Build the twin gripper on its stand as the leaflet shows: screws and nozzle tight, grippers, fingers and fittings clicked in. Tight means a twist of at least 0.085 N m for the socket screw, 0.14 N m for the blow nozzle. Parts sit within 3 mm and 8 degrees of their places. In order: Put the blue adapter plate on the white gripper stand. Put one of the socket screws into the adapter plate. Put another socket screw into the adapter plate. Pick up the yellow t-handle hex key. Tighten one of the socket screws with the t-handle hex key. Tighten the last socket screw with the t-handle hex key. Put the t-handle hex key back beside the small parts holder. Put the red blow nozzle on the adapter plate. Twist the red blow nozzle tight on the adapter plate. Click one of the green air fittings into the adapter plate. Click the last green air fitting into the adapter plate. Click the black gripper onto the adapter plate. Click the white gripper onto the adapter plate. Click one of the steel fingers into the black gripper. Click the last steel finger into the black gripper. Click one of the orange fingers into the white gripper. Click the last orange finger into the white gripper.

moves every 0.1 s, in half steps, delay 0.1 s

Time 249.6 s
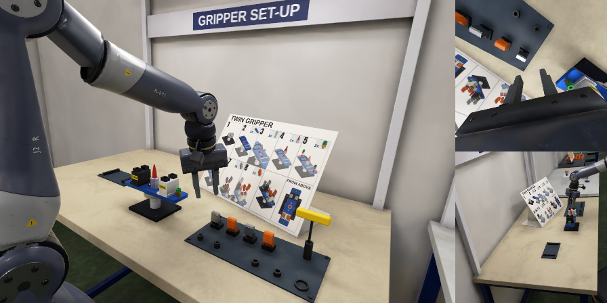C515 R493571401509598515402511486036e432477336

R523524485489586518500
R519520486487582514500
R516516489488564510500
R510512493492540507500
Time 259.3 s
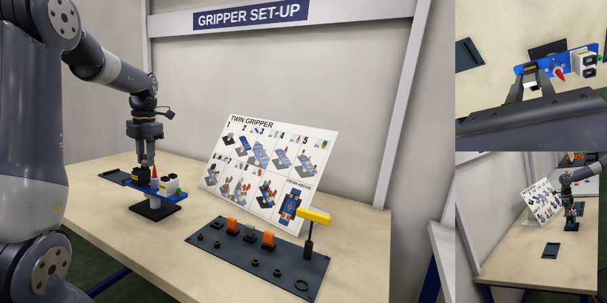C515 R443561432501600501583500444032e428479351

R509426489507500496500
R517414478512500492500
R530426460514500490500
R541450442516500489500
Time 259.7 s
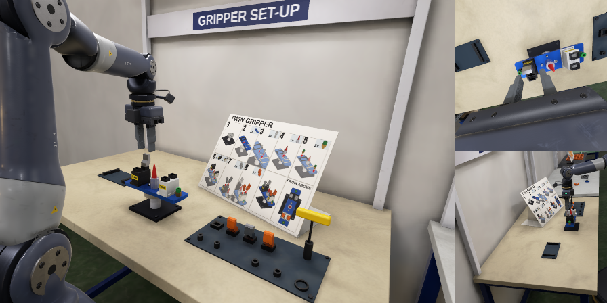C515 R445547430504600506583500444036e427477344

R551488427516500489500
R563514415516500489500
R572530418516500489500
R579534427516502489500
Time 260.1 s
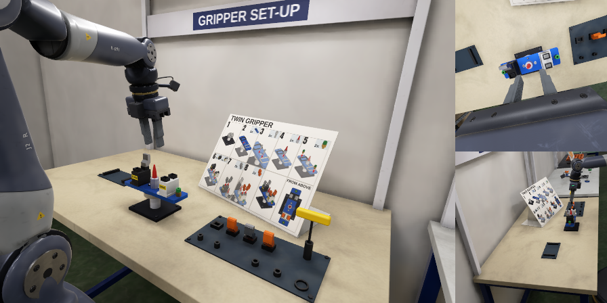C515 R456543415511598518583500444036e423476324

R589536434515502487500
R596536445515500487500
R600534458514500490500
R604536465514502490500
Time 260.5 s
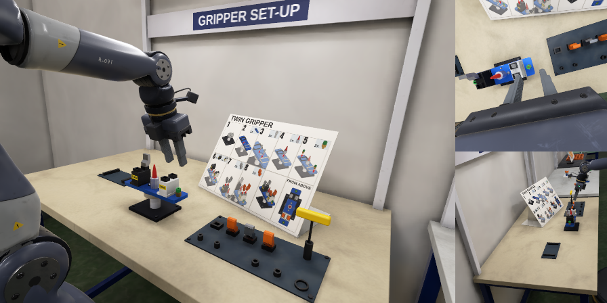C515 R477551400520593530583500444036e415477317

R604544465515502487500
R599552463517500487500
R591556461515500487500
R586562460516500489500
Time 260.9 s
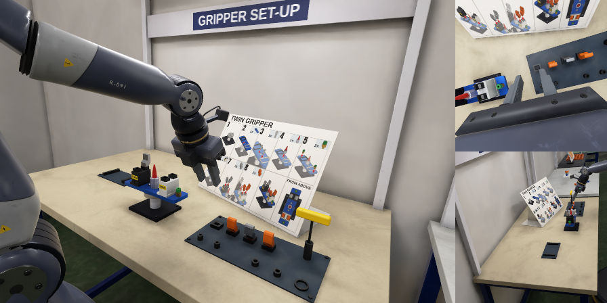C515 R496559393526588540583500444036e417477323

R580566460516500489500
R572564460516502489500
R555552467510502491500
R538538474507502494500
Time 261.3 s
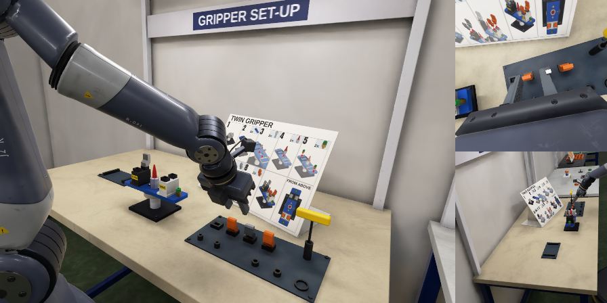C515 R513573384533581549583501444036e429476331

R521522486
hold
hold
hold
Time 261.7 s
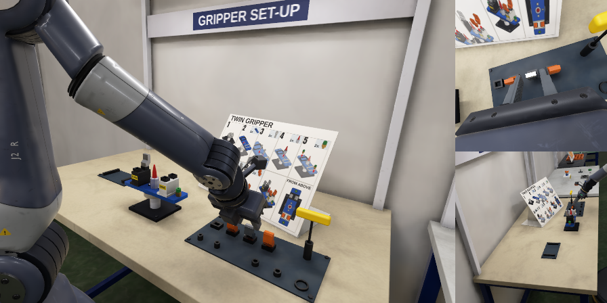C515 R518578381535578551582500443036e436477332

hold
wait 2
R499500502
hold
hold
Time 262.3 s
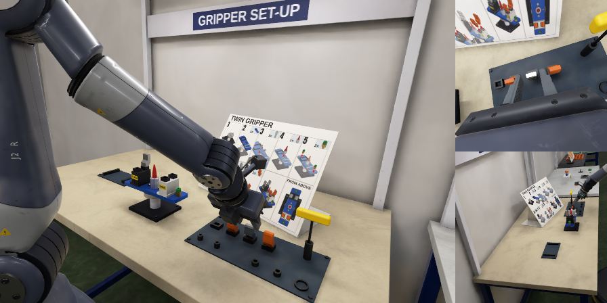C515 R518578381535578551582500443036e436477332

R500500500
hold
R501502502
R506512505
R509522508
R512528511
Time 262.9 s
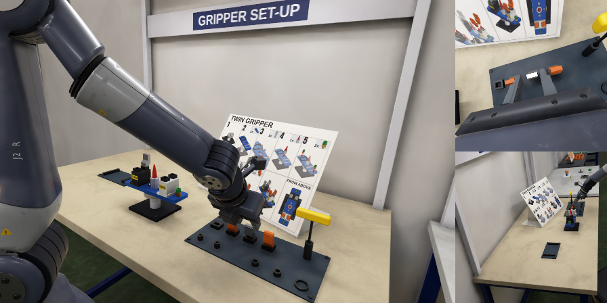C515 R518580382535578551582500443036e437477333

R510528514
R507524510
R504520505
hold
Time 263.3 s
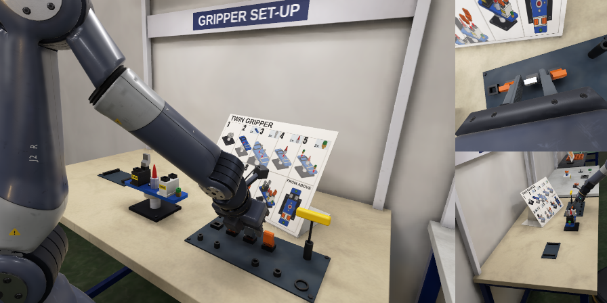C515 R521585384535578551582500443036e444478335

R500504500
hold
R500500500500500500464
hold
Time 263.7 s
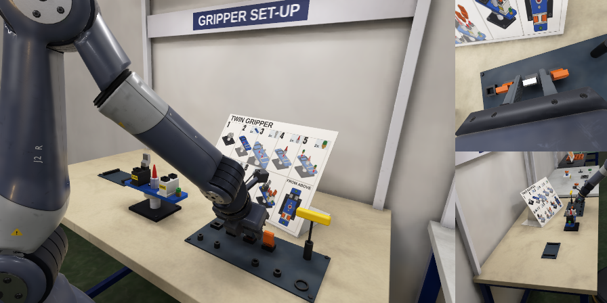C515 R521587384535578551582500443036e445479336

hold
hold
hold
hold
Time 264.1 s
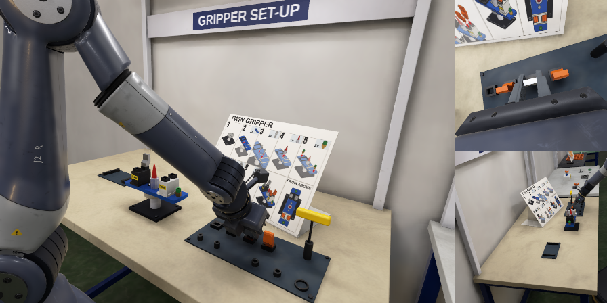C515 R521587384535578551582500443022e445479336

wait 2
R498476501
R492450502
R472430512
R451420525
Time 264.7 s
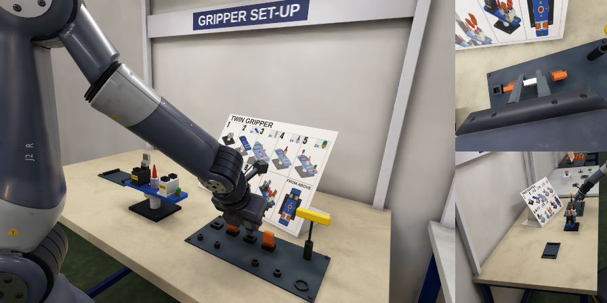C515 R519580385535578551582500443022e441478335

R429430535
R413442544
R404454549
R402464550
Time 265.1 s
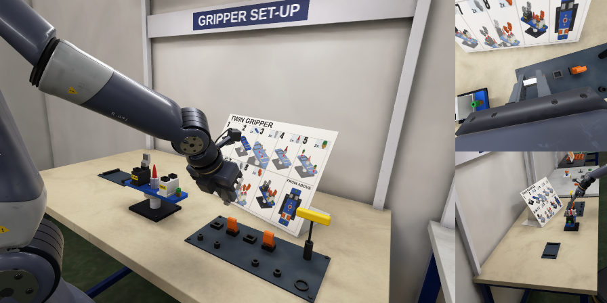C515 R501565395536578551582500443022e418476325

R399466553501498502500
R399468553
R399468553
R399468553
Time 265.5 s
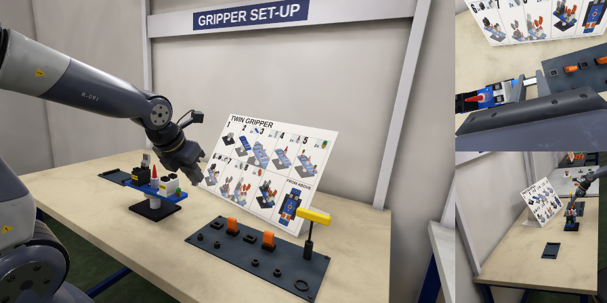C515 R482558404535578551583500444022e412478315

R399468553
R399468555
R399470555
R403476551
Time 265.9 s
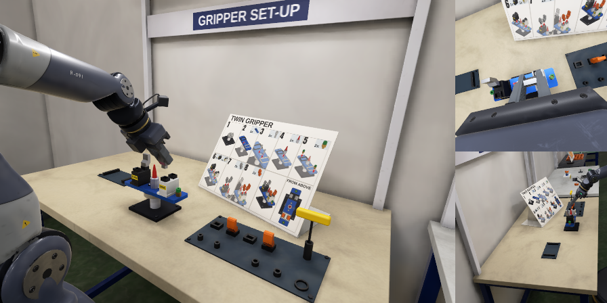C515 R457550417535578552583500444022e421479307

R406490550
R421508542
R448528528
R475538514
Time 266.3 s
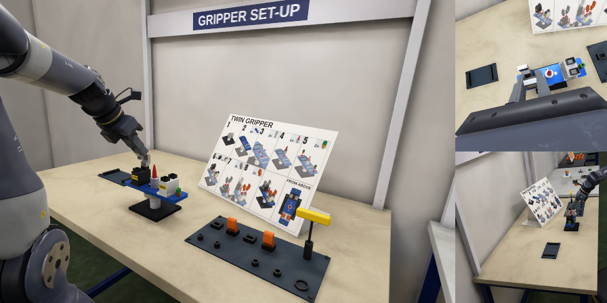C515 R440551426535578552583500444022e426477315

R491528505
hold
hold
hold
hold
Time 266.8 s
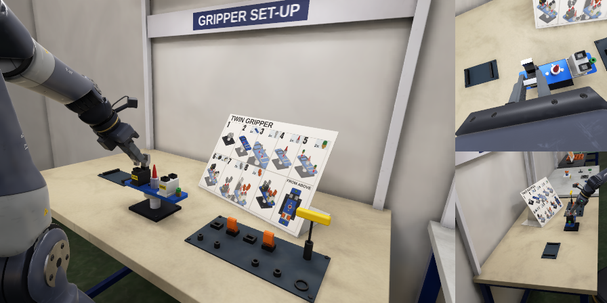C515 R439555427534578552583501444022e426477318

hold
R502500499
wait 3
R502504499499500498500
R501510502
R501514502
R500514500
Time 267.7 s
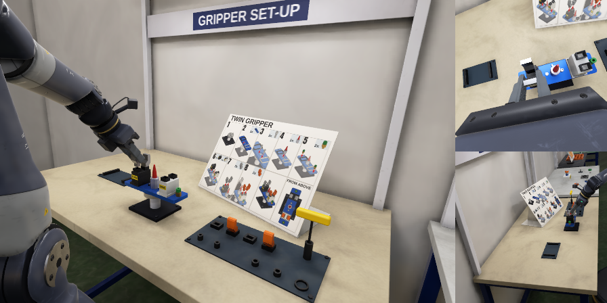C515 R439556427535578552583500444022e426477319

R502516499
R502516499
hold
R502504499
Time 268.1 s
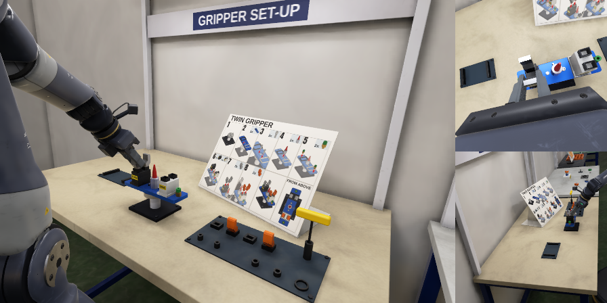C515 R439559427535578552583500444022e425476320

hold
hold
R502508499
R502512499
R502516499
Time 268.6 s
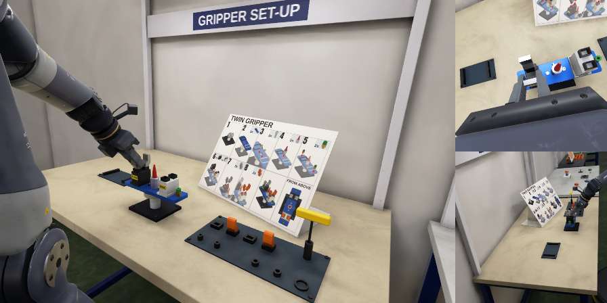C515 R439559427535578553583500444022e426476320

R502518499
R502518499
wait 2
R502506499
R502496499
